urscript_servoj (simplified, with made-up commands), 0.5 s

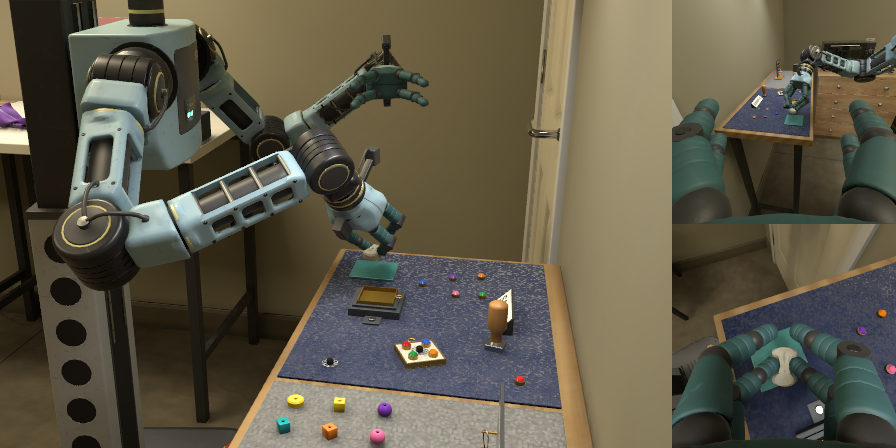R joints -6 53 11 120 -93 75 -128, 447 -256 63, 37 60 -71, 85 -53 -1, 10, tips 19 -13 131, 19 13 131, -19 13 131, -19 -13 131. L joints 30 19 -2 98 -74 88 -145, 482 89 227, -1 -100 -7, -100 2 -4, 112, tips 19 66 131, 19 -66 131, -19 -66 131, -19 66 131. Torso joints 654. Camera 389 -1342 467, -1 94 -33, 100 1 0
right: servoj([-0.1038, 0.9270, 0.1999, 2.0993, -1.6278, 1.3034, -2.2340])
right: rq_move(233)
right: set_thumb([0.019, -0.013, 0.131])
right: set_index([0.019, 0.013, 0.131])
right: set_middle([-0.019, 0.013, 0.131])
right: set_ring([-0.019, -0.013, 0.131])
left: servoj([0.5289, 0.3348, -0.0364, 1.7162, -1.2911, 1.5423, -2.5271])
left: rq_move(0)
left: set_thumb([0.019, 0.066, 0.131])
left: set_index([0.019, -0.066, 0.131])
left: set_middle([-0.019, -0.066, 0.131])
left: set_ring([-0.019, 0.066, 0.131])
set_torso([0.654])

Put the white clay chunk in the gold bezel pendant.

right: servoj([-0.3219, 0.8393, 0.4092, 2.2788, -1.9284, 1.2280, -1.8321])
right: rq_move(232)
right: set_index([0.019, 0.014, 0.131])
right: set_middle([-0.019, 0.009, 0.130])
right: set_ring([-0.019, -0.010, 0.129])
left: servoj([0.5282, 0.3347, -0.0367, 1.7156, -1.2919, 1.5420, -2.5282])
